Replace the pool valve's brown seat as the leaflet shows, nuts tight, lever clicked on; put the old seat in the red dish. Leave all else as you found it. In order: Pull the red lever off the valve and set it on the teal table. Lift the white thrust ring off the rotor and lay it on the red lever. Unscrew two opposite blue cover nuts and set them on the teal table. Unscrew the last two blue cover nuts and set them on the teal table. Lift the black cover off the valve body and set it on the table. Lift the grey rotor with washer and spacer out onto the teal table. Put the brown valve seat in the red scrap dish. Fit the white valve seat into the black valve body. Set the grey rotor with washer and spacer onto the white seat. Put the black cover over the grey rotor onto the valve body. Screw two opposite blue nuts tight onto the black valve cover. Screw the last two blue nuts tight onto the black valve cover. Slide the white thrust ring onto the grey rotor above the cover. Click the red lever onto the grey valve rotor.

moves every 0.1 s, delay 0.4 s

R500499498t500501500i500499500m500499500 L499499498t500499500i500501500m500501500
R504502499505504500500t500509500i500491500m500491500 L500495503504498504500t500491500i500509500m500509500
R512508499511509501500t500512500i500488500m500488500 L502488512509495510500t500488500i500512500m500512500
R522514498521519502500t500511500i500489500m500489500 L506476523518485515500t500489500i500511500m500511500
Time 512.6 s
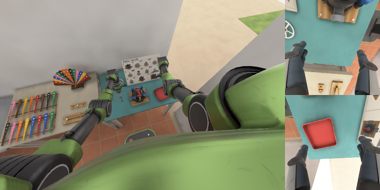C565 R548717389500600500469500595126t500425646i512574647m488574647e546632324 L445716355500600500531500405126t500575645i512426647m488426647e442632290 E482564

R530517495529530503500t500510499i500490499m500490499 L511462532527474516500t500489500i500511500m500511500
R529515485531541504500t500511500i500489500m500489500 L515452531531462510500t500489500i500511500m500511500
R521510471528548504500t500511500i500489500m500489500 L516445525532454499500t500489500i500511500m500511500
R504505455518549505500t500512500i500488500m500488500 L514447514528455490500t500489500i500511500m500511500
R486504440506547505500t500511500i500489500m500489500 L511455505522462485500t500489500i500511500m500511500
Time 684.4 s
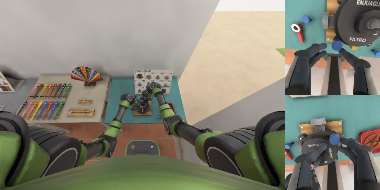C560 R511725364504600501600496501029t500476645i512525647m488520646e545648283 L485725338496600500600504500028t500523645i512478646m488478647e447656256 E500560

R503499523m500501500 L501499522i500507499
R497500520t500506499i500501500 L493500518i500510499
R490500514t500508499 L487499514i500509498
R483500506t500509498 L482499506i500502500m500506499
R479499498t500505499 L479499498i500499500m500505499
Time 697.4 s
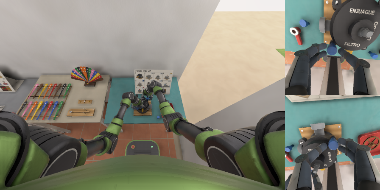C560 R512725368504600500600496501029t500477645i512522647m488522646e545646286 L487725342496600500600504500028t500523646i512478646m488478646e449655260 E500560

hold
Rt500504500i500495500m500497501 Lt500496500i500504500m500503500
Rt500505500m500496501 Lt500495500m500504500
Rt500505500i500495500m500496500 L500499499t500495500i500504500
Rt500505500i500499500m500494500 Lt500495500i500504500m500504500
R500499499t500501500m500494500 Lt500500499i500501500m500504500
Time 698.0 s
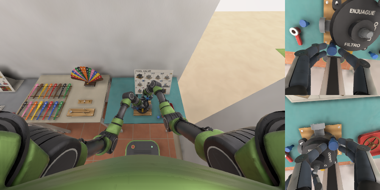C560 R512725368504600500600496501029t500477645i512522647m488522646e545646286 L487726342496600500600504500028t500523646i512478646m488478646e449655260 E500560

Rt500505498i500495498m500496498 Li500499500m500504500
Rt500515493i500486495m500489495 Lt500493498i500505499m500503499
Rt500521490i500482493m500484493 Lt500481493i500513495m500511496
Lt500477491i500517494m500514494
Lt500477490i500516494m500515494
R500498499500504500500 L499499499500504500500t500476488i500518492m500518492
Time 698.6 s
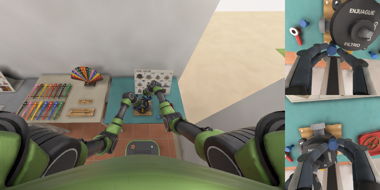C560 R512725368504600500600496501020t500481646i512519647m488518647e545646287 L487725342496600500600504500021t500520645i512481647m488482647e449655260 E500560

R501498499500524500500 L499499499500523500500t500474486i500521491m500520491
R501498500500547500500 L499499498500546500500t500473486i500522491m500521491
R501498500500564500500t500521490i500482493m500482493 L499499498500564500500m500520491
R501498500500570500500t500526487i500479491m500480491 L499499498500570500500t500473486
R500498500501556501500t500527486i500479491m500479491 L499498498500557499500
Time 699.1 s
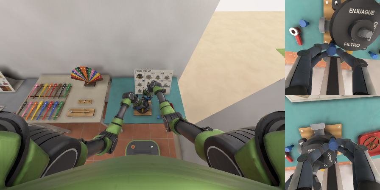C560 R512726368504600500600496500017t500483644i512517646m488517646e545646286 L487726342496600500600504500016t500517645i512483646m488483646e449655260 E500560

R500498499501536501500m500480491
hold
L499499500500507500500
hold
hold
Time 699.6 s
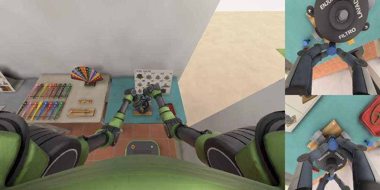C560 R512726369504600496577494436016t500483644i512516646m488516646e546650277 L487726342496600503576505436016t500516645i512483646m488484646e452653270 E500560

hold
R499498498500499500500t500523489i500483493m500482492 L500498500500500500500t500477489i500519492m500517493
R499498498500494500500t500510496i500493497m500492497 L500498500500495500500t500490496i500508497m500507497
R499498498500476500500t500499500i500501500m500501500 L500499500500480500500t500501500i500499500m500499500
R499499497500456500500t500498500i500502500m500502500 L500499500500464500500t500502500i500498500m500498500
R499499497500439500500t500497500i500502500m500503500 L500499500500450500500t500503500i500497500m500497500
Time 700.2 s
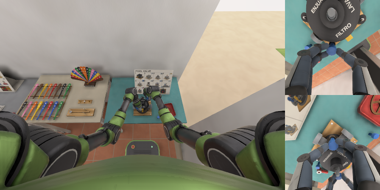C560 R512726369503600497567496426016t500483644i512515646m488516646e545651276 L487726342497600503567504426016t500516645i512483646m488484646e452652271 E500560

R499499498500432501500t500498500i500502500m500503500 L500499500500443500500t500502500i500496500m500497500
R499499499500446501500 L500499500500440500500
R499498500500466502500 L500499500500441499500m500499500
Rm500501500 L501499499501455499500
L501499498501473499500t500500499
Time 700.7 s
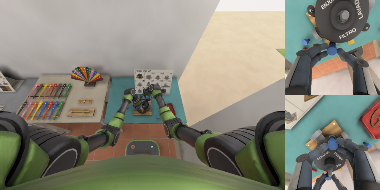C560 R512726368505600498589495454022t500479645i512518646m488518646e546650279 L487726342496600502586505449022t500520645i512481646m488481646e451654268 E500560

Ri500502500m500501500
Lt500501500m500499500
Lt500502501
Rt500499500m500501500
Ri500501500 Lm500499500
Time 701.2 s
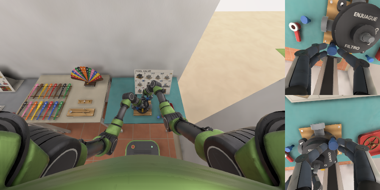C560 R512725368504600500600496501025t500479645i512520647m488521646e545646287 L487725342496600499599504514025t500521645i512478646m488479646e448656258 E500560

Rt500498501 Lt500501500
Rt500503501i500495500m500495500
Rm500495500
Rt500505500i500495500
Rt500506500i500499500m500495500
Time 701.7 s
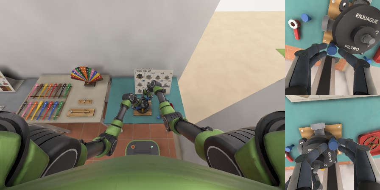C560 R512725368504600500600496501027t500478645i512522647m488522646e545646287 L487725342496600499598504517028t500523645i512478646m488478646e448656257 E500560

Rt500501500i500499500m500499500
Rt500510496i500491497m500492497
Rt500521490i500482493m500484493
Rt500525487i500479491m500480491
R500499499501511500500m500481492
R501499500500533499500t500524488i500479491m500480492
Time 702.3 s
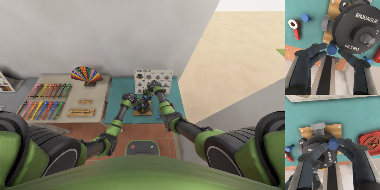C560 R512725368504600500600496501021t500481646i512519647m488518647e545646287 L487725342496600499598504517028t500523645i512478646m488478646e448656257 E500560

R501499500500555499500t500525487i500478491m500479491
R501499500500568500500t500526486i500477490m500478491
R501498499501567501500
R500498499502548502500i500479491m500477490
R499498498501528502500
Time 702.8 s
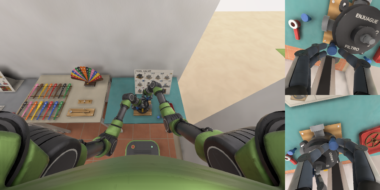C560 R512726368505600499599495484016t500484645i512517646m488517646e546647285 L487725342496600499598504517028t500523645i512478646m488478646e448656257 E500560

Ri500483492m500475489
hold
hold
hold
R498499496500501500500t500518492i500490495m500482493 L499495499t500504500i500496500m500496500
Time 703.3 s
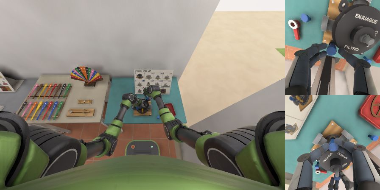C560 R512725369503600497568496427015t500484644i512512646m488519647e545651276 L487725342496600499598504517028t500523645i512478646m488478646e448656257 E500560

R498499495500500500500t500504499i500497499m500495499 L499490499
Rt500499500i500501500m500501500 L499484499
Rt500498500i500503500m500502500 L497480499500501500500
Rt500497500i500504500m500503500 L488479503500507500500
R498499496t500495500i500507500m500505500 L475482508500515500500
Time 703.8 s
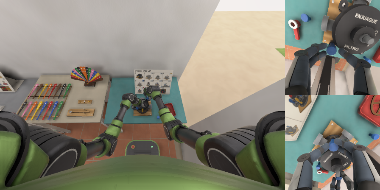C560 R513725369503600497567496426015t500484644i512513646m488519647e545651275 L487725342496600499598504517032t500525645i512476646m488476646e448656257 E500560

R498495498t500492500i500510500 L460493514500525500500
R499491499t500492501i500511500 L450508518500532500500
R500484500t500496500i500507500 L449526519500533500500
R502481497500498500500t500499500i500502500 L452540518500531500500
R508479487500488500500 L457548516500529500500
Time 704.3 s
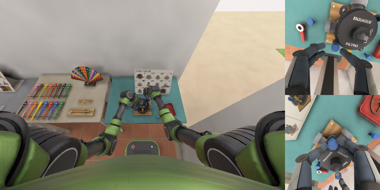C560 R512725369503600497567496426026t500478645i512519646m488524647e546651276 L483718344496600500600504509036t500527645i512474646m488474646e448656258 E500560

R516482475500476500500 L461551514500527500500
R525493461500466500500 L468545511500523501500
R531507451500461500500 L475536508500517501500
R534521446500459500500 L485522504500511501500
R535530445500458500500 L492511502
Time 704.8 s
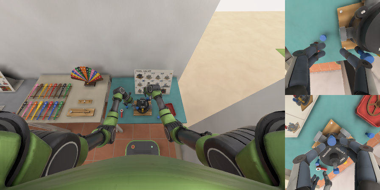C560 R513719367503600497571496429036t500473645i512527646m488526647e547652274 L465730351496600501595504468036t500527645i512474646m488474646e446653270 E500560

R535536445500459500500
R534538446500459500500
R533539446500460500500
R532538448500461500500
R528533455499466500500
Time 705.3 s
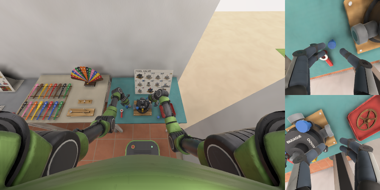C560 R525724349504600499596496474036t500473645i512526646m488526647e552655261 L457742354496600502587504450036t500527645i512474646m488474646e444648283 E500560

R522526464499473500500
R514517477499483500500
R507508487500491500500
hold
hold
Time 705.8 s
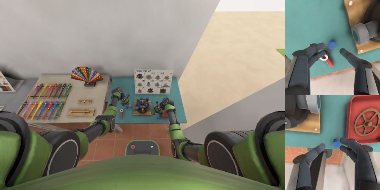C560 R538739330504600501597496524036t500473645i512526646m488526647e554657251 L457742354496600502587504450036t500527645i512474646m488474646e444648284 E500560

R500500499
hold
L500500499
R501503501 L500503499501500499500
R501507501500500499500 L501507500
R502513501 L501512500
R501517501 L501516500
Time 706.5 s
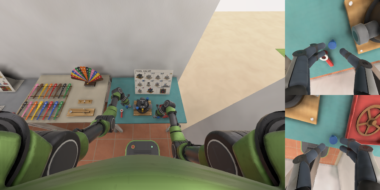C560 R540742325504600502594496535036t500473645i512526646m488526647e555657249 L457742354496600502587504450036t500527645i512474646m488474646e444648284 E500560

R500519500 L500518499
R500519500 L500518499
R500514499 L500513499
hold
hold
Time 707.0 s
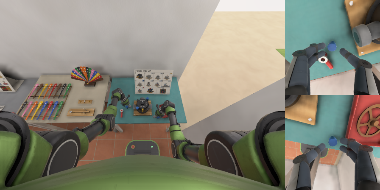C560 R541745326504600501594495535036t500473645i512526646m488526647e555657251 L457745355497600502587504450036t500527645i512474646m488474646e444647286 E500560

hold
hold
Rt500503500i500497500m500495499 Lt500496500i500504500m500503500
Rt500504500i500496500m500494499 Li500505500m500504500
Rm500494500 Lt500496500
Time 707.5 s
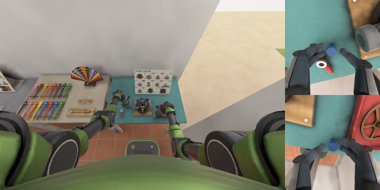C560 R541750326504600501594495535036t500473645i512526646m488526647e555656253 L457750355497600502587504450036t500527645i512474646m488474646e444645290 E500560

Rt500504500i500496500m500495500 Lt500496500i500505500m500504500
Rt500504500i500496500m500496500 Lt500496500i500505500m500504500
Rt500504500i500496500m500495500 Lt500496500i500505500
Rt500504500i500496500m500495500 Lt500496500i500505500m500504500
Rt500499500i500496500m500500499 Lt500501500i500501500m500504500
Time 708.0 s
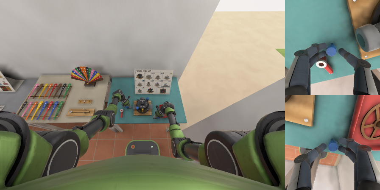C560 R541750326504600502594495535029t500476645i512523646m488521646e555656253 L457750355497600502587504450029t500524645i512478646m488477646e444645291 E500560

Ri500496500m500501499 Lt500501500i500499500
Ri500496500 Lt500499499i500501499m500499500
Ri500496500 Lt500490497i500507498m500504499
Rt500503500i500499500m500498500 Lt500484494i500513496m500509497
Rt500509497i500496498m500494498 Lt500485494m500511496
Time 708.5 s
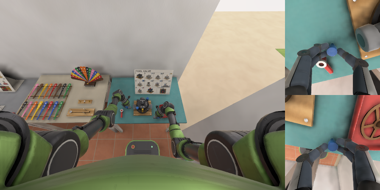C560 R541750326504600502594495535021t500480645i512518646m488517647e555656253 L457750355497600502587504450021t500520646i512482647m488482646e444645291 E500560

Rt500510497i500495498m500493498 Li500513495
R500498499t500510497i500493497m500493498 L500498499t500487495m500511496
R500493499t500510496i500491496m500492497 L500493499i500514495
R499487500t500512496i500489496m500490497 L501486499500498500500t500486495m500512496
R494476503500499500500 L506476502500492500500
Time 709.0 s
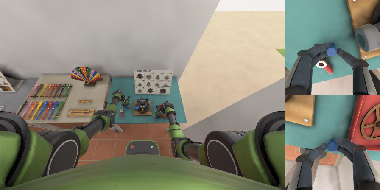C560 R541750326504600502594495535020t500479645i512516646m488517646e555656253 L457750355497600502587504450018t500518644i512483647m488483646e444645291 E500560

R486466507500497500500i500489496 L514465505500483500500i500515495
R474457514500494500500m500490496 L526456511500468500500t500485494m500512495
R464452519500492500500 L536450516500455500500i500515494
R457449524500491500500 L544448520500445500500t500482493i500516493m500514494
R453449527500490500500 L549449522500440500500i500517493m500515494
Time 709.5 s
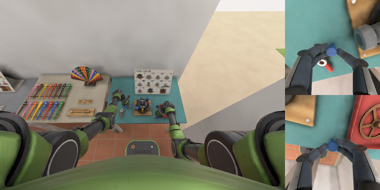C560 R540747326505600501594495535018t500481644i512515646m488516646e555656252 L457747355497600502588504452017t500517644i512483646m488483646e444646287 E500560

R449454529500489501500 L551455522500438499500
R448463529500486501500 L551464521500438499500t500482492
R459479522500473501500 L545479518501441498500
R473494514499460500500 L536493515501448498500
R487504506499456500500 L524502510501461499500
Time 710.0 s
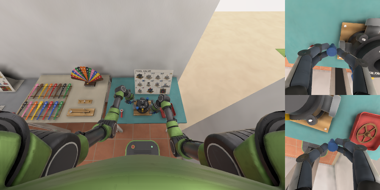C560 R527730334505600502590495544018t500481645i512515646m488516646e553656256 L470730361494600500600506506017t500518644i512484646m488484646e447651277 E500560

R495507501499461500500 L513506505501475499500
R498505499500474501500t500513495m500490497
hold
hold
hold
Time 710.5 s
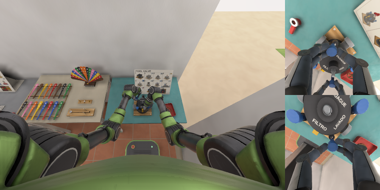C560 R513722342504600503568495573018t500481645i512515646m488516646e547653271 L486722368496600496569505572017t500517644i512484646m488484646e453651275 E500560

hold
hold
hold
hold
hold
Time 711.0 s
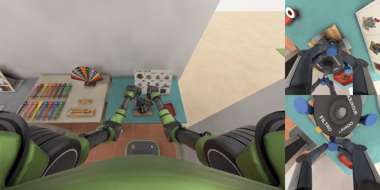C560 R513723342502600504550496587018t500481644i512515646m488516646e545652274 L487723369497600496561504579017t500517644i512484646m488484646e453651275 E500560

R501500499
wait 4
R500499500500500499500 L500501499
R500500500 L500503499
R500501500 L500504499
R500503500 L500505499
R500505500 L500506499
R500506499500503500500 L500506499500503500500
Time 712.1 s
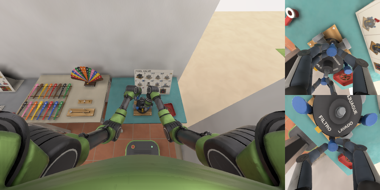C560 R513724342502600504550496587018t500481644i512515646m488516646e545652274 L487723369497600496561505579017t500517644i512484646m488484646e453651275 E500560

R500505499500520500500 L500504499500520500500
R500503499500540500500 L501502498500540500500t500483493i500518492
R500500500501558500500m500489496 L501501498500558500500
R500500500500569500500t500515494i500488495m500488495 L501501498500570499500
R500500500500575501500t500517493i500486494m500486494 L501501498500576499500
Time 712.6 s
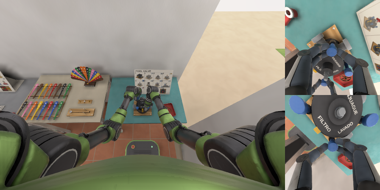C560 R513725343503600504550496586018t500481644i512515646m488516646e545651275 L487725369497600496561505579017t500517644i512484646m488484646e454651276 E500560

R500500500500578501500t500519492m500485494 L500501498500579498500
R500500500501579501500 L500501498500579498500
R500500501501579501500t500518493 L500501499499579499500
R499500501501577501500 L500501499499577499500
R499500501501574501500 L500501499499574500500
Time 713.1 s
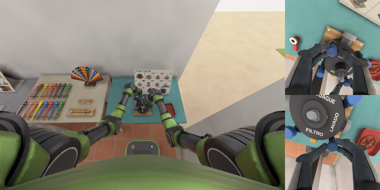C560 R513726343506600501594494535017t500481644i512514645m488515646e549654266 L487726369494600499598506521017t500518644i512484646m488484645e454648284 E500560

R499498501502562501500 L500499499499562499500
R499496501502541501500 L500497499499542500500i500516494
R499495501 L500496499
hold
R498495500501503500500 L501496499500503500500
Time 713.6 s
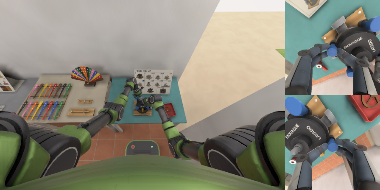C560 R513726343504600495578494437017t500481644i512514645m488515646e552656254 L487726369497600504569505428017t500518644i512485646m488485645e458636302 E500560

hold
hold
hold
R499495501
R499495501501498500500t500510497i500491497m500491497 Lt500490497i500510497m500508498
